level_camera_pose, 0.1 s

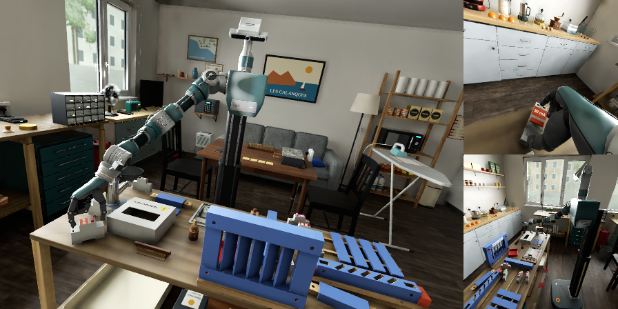R -403 478 634, 20 94 -27, -82 0 -58, 43, tips 15 7 124, 15 86 125, 6 44 74, -10 40 66, -21 39 60. Base. Camera 546, 4 29 96, 99 -14 0
R399620409520594473418500442043t500500500i500500500m500500500r500500500l500500500 B500500500

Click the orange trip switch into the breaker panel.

R399621409519594473418500442043l500500501
